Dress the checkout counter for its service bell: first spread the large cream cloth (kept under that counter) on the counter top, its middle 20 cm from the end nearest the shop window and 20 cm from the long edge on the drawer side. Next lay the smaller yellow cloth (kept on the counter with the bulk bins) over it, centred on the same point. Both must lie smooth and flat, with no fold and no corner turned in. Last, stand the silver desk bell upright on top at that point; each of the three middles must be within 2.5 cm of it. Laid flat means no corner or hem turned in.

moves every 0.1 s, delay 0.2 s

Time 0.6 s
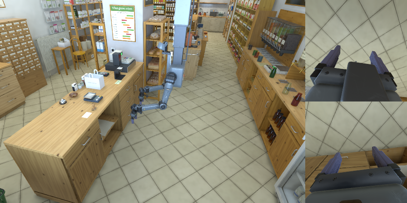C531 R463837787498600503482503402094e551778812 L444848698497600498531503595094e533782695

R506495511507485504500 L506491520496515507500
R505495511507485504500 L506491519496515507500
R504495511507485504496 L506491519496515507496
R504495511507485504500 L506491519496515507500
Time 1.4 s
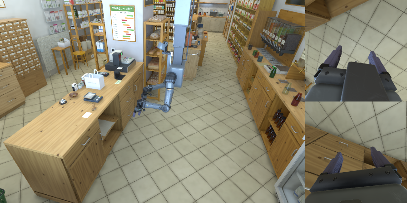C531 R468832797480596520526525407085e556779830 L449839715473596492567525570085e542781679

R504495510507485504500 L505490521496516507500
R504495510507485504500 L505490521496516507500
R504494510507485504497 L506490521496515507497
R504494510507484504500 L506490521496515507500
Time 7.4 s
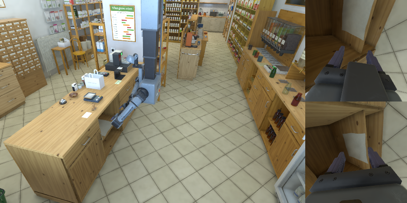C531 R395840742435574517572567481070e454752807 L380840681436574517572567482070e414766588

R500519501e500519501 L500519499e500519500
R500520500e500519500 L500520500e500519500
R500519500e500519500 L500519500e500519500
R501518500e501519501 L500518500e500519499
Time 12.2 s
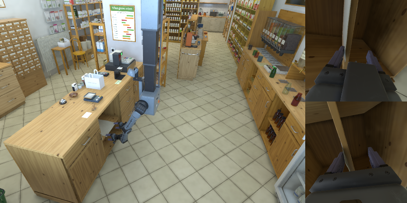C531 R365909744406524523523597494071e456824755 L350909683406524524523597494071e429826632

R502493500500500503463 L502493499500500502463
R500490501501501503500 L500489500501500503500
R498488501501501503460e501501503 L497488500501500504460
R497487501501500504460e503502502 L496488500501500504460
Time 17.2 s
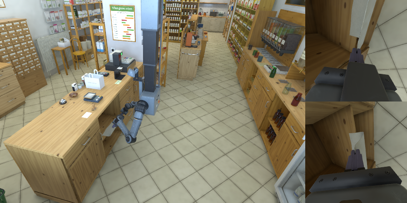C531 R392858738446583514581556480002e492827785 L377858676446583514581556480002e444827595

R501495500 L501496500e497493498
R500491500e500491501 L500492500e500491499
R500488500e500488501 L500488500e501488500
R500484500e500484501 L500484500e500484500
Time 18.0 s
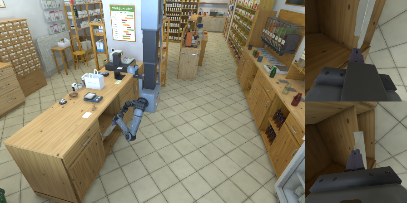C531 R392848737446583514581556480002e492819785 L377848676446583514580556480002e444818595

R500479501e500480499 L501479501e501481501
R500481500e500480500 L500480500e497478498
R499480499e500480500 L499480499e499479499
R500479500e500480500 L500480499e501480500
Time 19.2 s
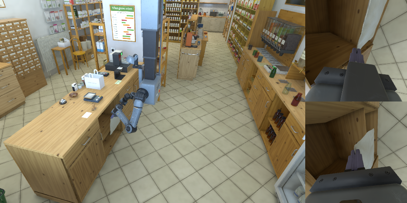C531 R392819737446583514581556480002e492791785 L376819676446583514580556480002e447792598

R500480500e500479500 L499480500e498478498
R500479500e500479500 L500479500e500479500
R500479500e500479500 L500479500e500479500
R501479500e500480499 L500479500e501480501
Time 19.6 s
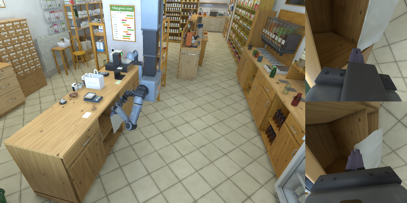C531 R392809737446583514581556480002e492781785 L376809676446583514580556480002e446782598

R500479500e500480499 L500479500e501480501
R499479500e500480499 L500480500e500479500
R500480500e500480499 L500480500e499479499
R501479500e500480500 L500479500e501480500
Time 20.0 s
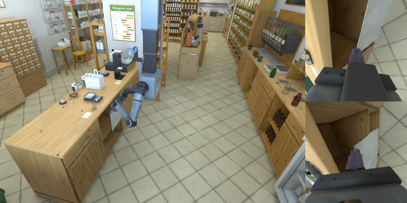C531 R392800738446583514581556480002e492772785 L377799677446583514580556480002e447773598

R500479501e500480500 L501479500e501480501
R500481500e500479500 L501481500e496477496
R500485499e499477504 L500485499e489471489
R500489500e499482504 L499489499e491477491
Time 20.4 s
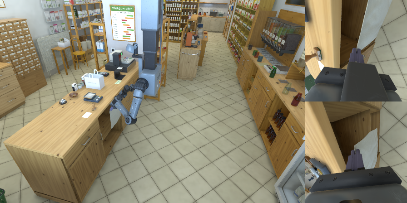C531 R392790738446583514581556480002e492762785 L377790677446583514580556480002e446763598

R500493500e500491501 L499493500e498490497
Re500499499 Le502500501
hold
hold
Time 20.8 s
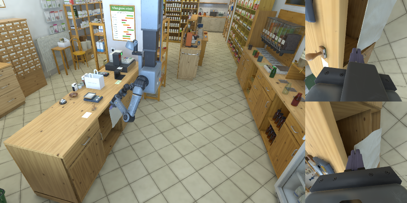C531 R392786737446583514581556480002e492754786 L376786676446583514581556480002e443754594

hold
hold
hold
B500501500
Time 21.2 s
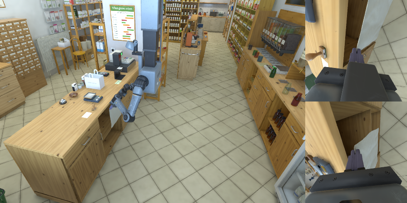C531 R392786737446583514581556480002e492755786 L376786676446583514580556480002e443754594

B500505500
B500512500
B500519500
B500525501
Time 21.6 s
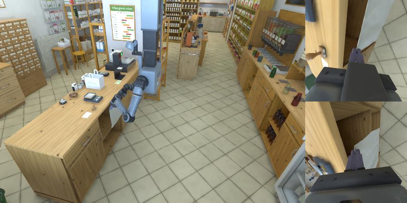C531 R392786737446583514581556480002e492755785 L376786676446583514580556480002e443754594

B499531501
B499536500
B500541500
B500546501
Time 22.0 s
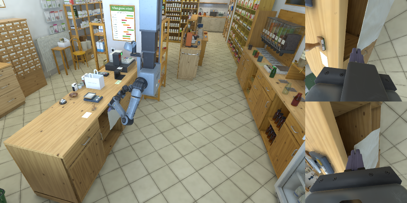C531 R389786724446583514581556480002e489755775 L373786663446583514580556480002e441754583

B499551501
B499555501
B499559501
B500562501
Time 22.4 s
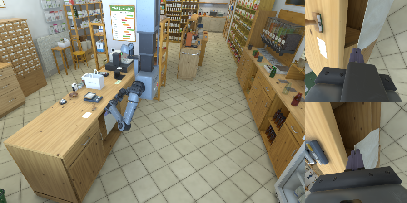C531 R383786703446583513581556480002e484755755 L368786642446583513580556480002e436754563

B500565501
B499567501
B499569501
B499570501
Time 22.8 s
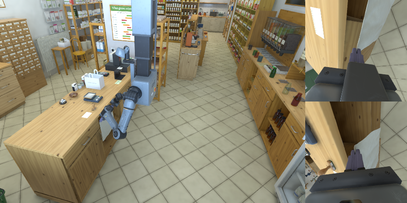C531 R376786675446583513581556480002e477755728 L361786614446583513581556480002e429754536

B499571501
B499571501
B500570501
B500569501
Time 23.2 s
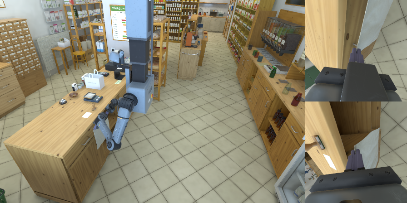C531 R369786644446583513581556481002e469754697 L354786583446583513581556481002e423754505

B499568501
B499566501
B499563501
B499560501
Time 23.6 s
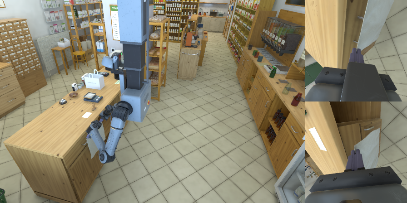C531 R362786614446583513581556481002e462754667 L347786552446583513581556481002e416754475

B500557501
B500553501
B500548500
B499543500
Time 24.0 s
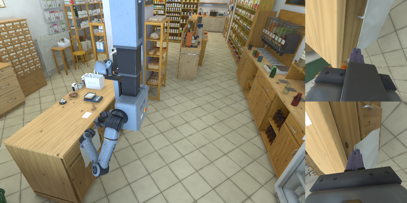C531 R355786587446583513581556481002e455755640 L341786526446583513581556481002e410754448

B499538501
B500532501
B500527500
B500521500
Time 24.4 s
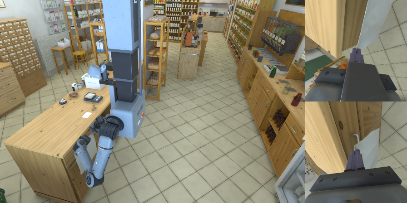C531 R351786569446583513581556481002e450754621 L337786507446583513581556481002e405754429

B500515500
B500508500
hold
hold
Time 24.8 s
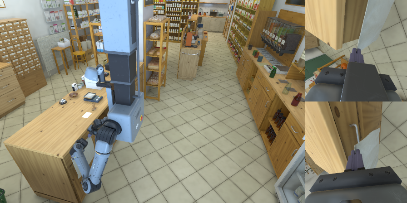C531 R349786560446583513581556481002e448755611 L335786499446583513581556481002e403754419

hold
hold
hold
hold
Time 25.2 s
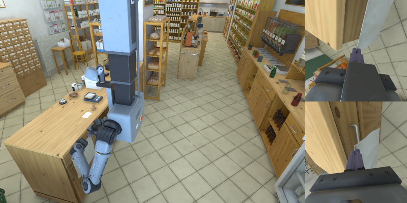C531 R349786561446583513581556481002e448755611 L335786500446583513581556481002e403754419

hold
hold
hold
hold
R496489505501500502500 L496489505501500502500
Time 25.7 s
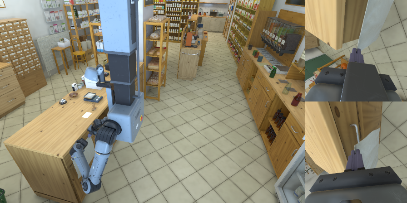C531 R349786561446583513581556481002e448755611 L335786499446583513581556481002e403754419

R492476511501500505500 L491477511501500505500
R488465518502501507500 L486466518501501507500
R485458520502501508500 L483457521502501508500
R481454520502501509500 L480454520502501509500
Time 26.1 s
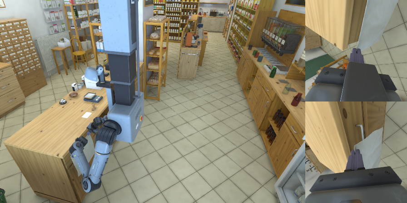C531 R347779564442580514578560482002e448754612 L332779502442580514578560482002e402755421

R479456518502501508500 L477455518502500509500
R474456515502501508500 L473456515502500508500
R471457513502500507500 L471457513502500507500
R469458512502500507500 L469458512502500507500
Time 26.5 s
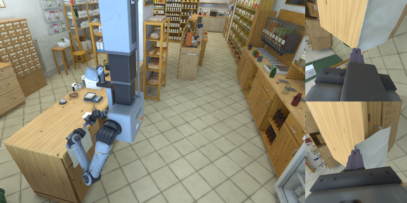C531 R338759572432572517569570483002e445753613 L323759511432571517569570483002e398757435

R467459510502500507500 L467459510502500506500
R466459510502500506500 L466459509501500506500
R466460510502501506500 L466459509501500506500
R466460509502501506500 L466460508502500506500
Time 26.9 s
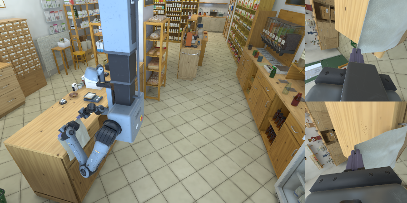C531 R324740577425564518562577485002e434754605 L308741516426564519562577485002e389755448

R466460509502500506500 L467460509502500506500
R466461508501500506500 L466460509502500506500
R465462509501500506500 L465462509502500506500
R462464511501500506500 L463465510501500506500
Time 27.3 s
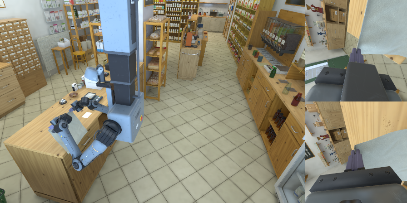C531 R308723581420557520555582486002e418750600 L293723520420557520555582486002e375746455

R460468510502500505500 L460468511501501505500
R457474511502500505500 L457473512502501505500
R454479512501500504500 L455480513502500504500
R453486513500500504500e475476493 L453487512501500503500
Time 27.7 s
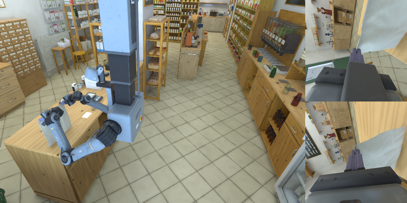C531 R291707585416550522549586488002e403740597 L276707525416550521549586488002e360730453

R451491513 L451492513501501503500
R451498514501500502500 L450497513
R451501514501500502500 L450501514500500502500
R451503514501500502500 L451503515500500502500
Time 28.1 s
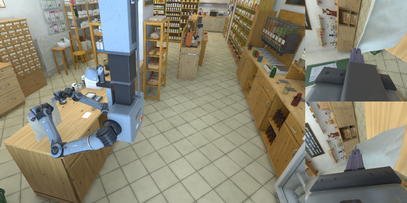C531 R269702590414547522545588488002e391729594 L254702530414546521545589489002e349712452

R453506512 L454507513
R465518510 L466519509
R481531506499500499500 L481532506500500499500
R501540501499500497500 L501540501499500497500
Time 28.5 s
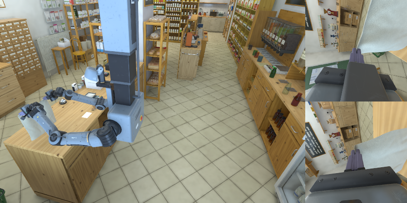C531 R248703596413545522544589489002e381713591 L232703535413545521544589489002e346697463

R516540496499500497500 L517541497499501497500
R525537493499500497500 L526538493499501496500
R529534492499500496500 L530534492499500495500
R531531492499500495500 L531531493499500496500
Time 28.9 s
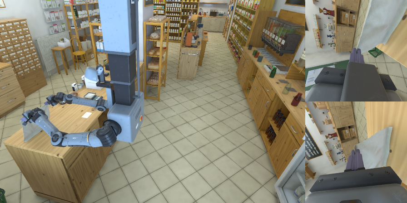C531 R250720596415549521547587488002e382716590 L234720535415549521547587488002e347701465

R531530493499500495500e523532501 L531531493499500496500
R532530492499500496500 L532530492499500495500
R532530491499500496500 L532530491499500495500
R531529492499500496500 L531529491499500496500
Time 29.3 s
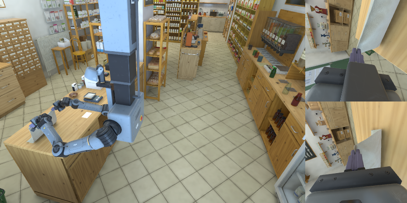C531 R264734592419555520553584487002e392731592 L248734531419554520553584487002e350714454

R531529492499500495500 L531529492499500496500
R531530492499500495500 L531530492499500495500
R531530491499500496500 L531530492499500495500
R532530491498500496500 L531530492499500496500e513515485
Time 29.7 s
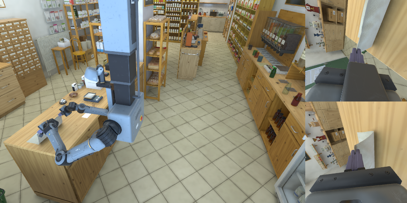C531 R278747589423560520559580486002e403742594 L263747528422560520558580486002e356724446

R531529492498500495500 L531529491498500496500e513514485
R531529492499500495500 L531528492498500495500e514515487
R530528493499500496500 L530528492499500495500
R528525493499500496500 L529525493499500496500
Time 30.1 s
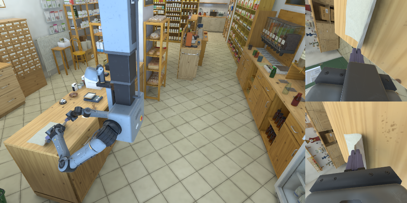C531 R292760585427566518564575484002e415750595 L277760524427565518563576484002e362732439

R526521493499500496500 L526522493499500496500
R523517494499500496500 L522517494499500496500
R521515494499500497500 L521514495499500497500
R520513495500500497500 L520513495499500497500
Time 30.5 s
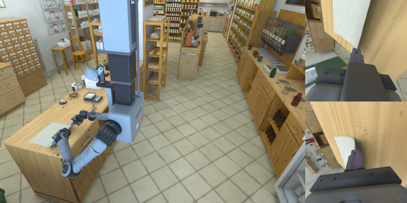C531 R305770582431570517568571483002e426755597 L290770521431570518568571483002e368738434

R519512495500500497500 L519513495499500497500
R518511495499500497500 L518511495499500497500
R517510495499500497500 L517510495
R511506497 L511506497500500498500
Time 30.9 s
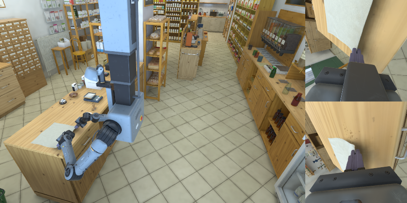C531 R314776580434573517571568482002e433757599 L298776519434573517571568482002e373741431

hold
R499500501
hold
hold
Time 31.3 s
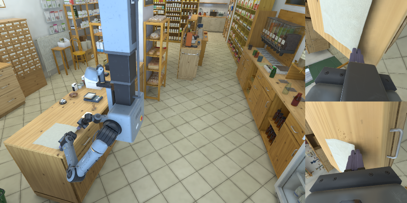C531 R318778579435574516572567482002e437757599 L302778518436575516572567482002e376743429

hold
R501498500500500500510 L501499500500500501510
R501497500500500500520 L501497500500500501520
R502497499 L501496499
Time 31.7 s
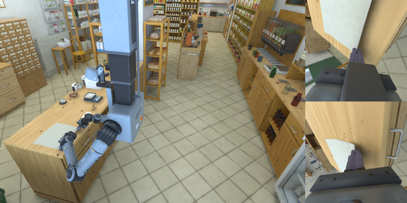C531 R318778579435574516572567482002e437757599 L302778518435575516572567482002e376743430

R503496499500500500524 L503497499500500499524
R511495497 L511496497
R520495495500500500510 L521495495500500500510
R526492494 L526492493500500501500
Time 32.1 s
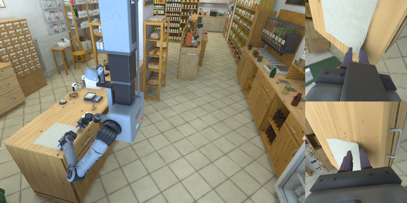C531 R319776578435574516572567482026e437757599 L304776517435574516572567482026e377744429

R527486493500500501526 L526486493500500502526
R522473494501500504500 L522473494501500504500
R518463495502500506524 L518463495502500506524
R513466497502500506500 L513466497501500505500
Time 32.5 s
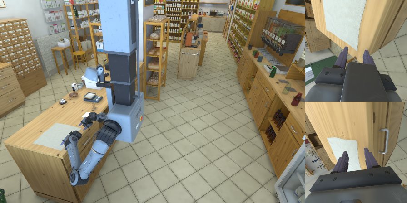C531 R330771575434573517571568482056e443756605 L315771514433573517570569482056e382747426

R508476498501500504500 L508476498501499504500
R504486499500500502500 L505487499
R501493498 L501493498500500501500
hold
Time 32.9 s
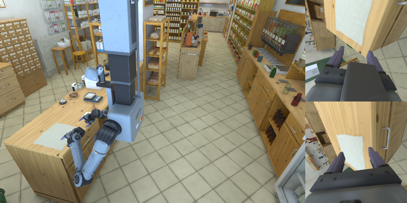C531 R336758575428567518565574484073e442749618 L320758513428567518565574484073e388750426

R500499500500500500503 L500500501500500500503
L500500500
R500500500
hold
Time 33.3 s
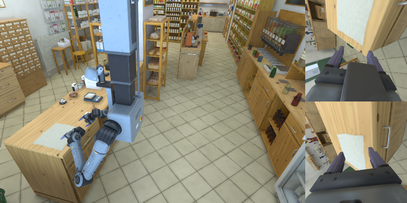C531 R336757574428567518565574483073e441749618 L320757513428567518565574484073e388751427

hold
hold
hold
hold
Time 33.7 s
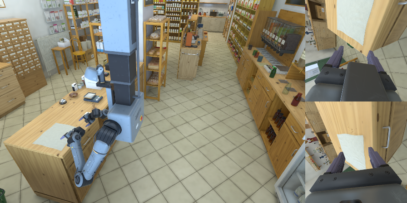C531 R336757574428567518565574483073e442749618 L320757513428567518565574484076e388751427

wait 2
B500498499
B499494496
B498487492
B497480488
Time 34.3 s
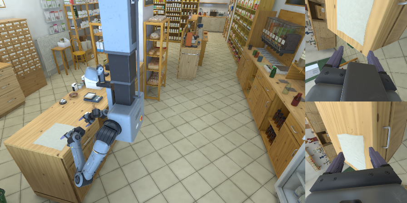C531 R336757575428567518565574483076e442749619 L320757514428567518565574484076e388751427

B496473485
B494467481
B493461477
B493456474
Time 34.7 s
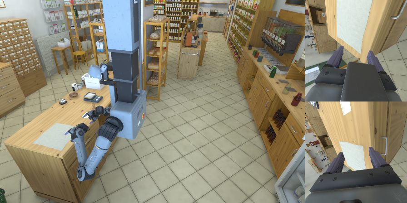C531 R343757589429567521564574481076e449749627 L325757528429567521564574481076e389751437

B492451471
B490446468
B489442466
B489439464
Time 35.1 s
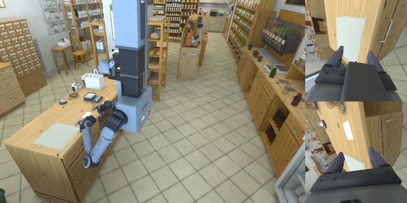C531 R358757617431567527562574475076e466749644 L335757558431567527562574476076e391751461

B489436462
B488434461
B487432460
B487431459
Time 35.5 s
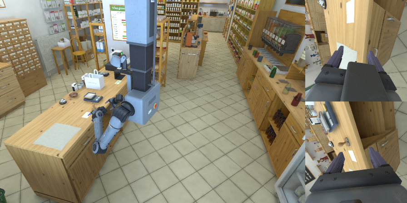C531 R383757653435567535559574468076e493749667 L354757597435567535559574469076e398751493

B487431459
B488432460
B488433460
B488435461
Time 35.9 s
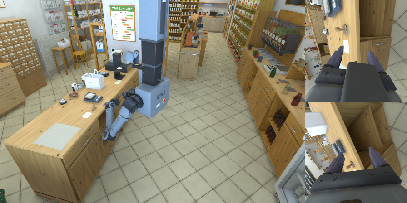C531 R416757689440567543555574461076e526749689 L380757638440567543555574461076e410751528

B488437463
B489440464
B490444466
B491448469
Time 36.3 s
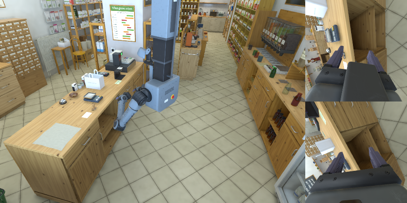C531 R451757719445567550550574455076e561749706 L408757672445567550550574455076e425751560

B492452472
B493457475
B494463479
B495470482
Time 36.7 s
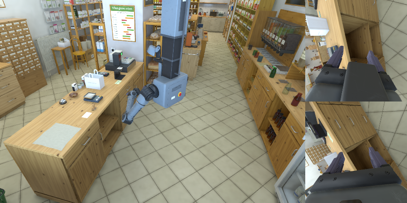C531 R480757739450567555545574450076e590749716 L434757697450567555545574451076e441751585

B496476485
B497482489
B498488494
B499495497
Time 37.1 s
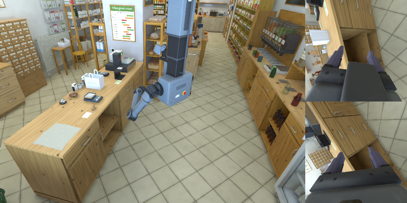C531 R498757749453567557542574448076e607749721 L449757709453567558543574448076e451751599

B501497498
B505493496
B508486492
R502499504501500500500 B511480487
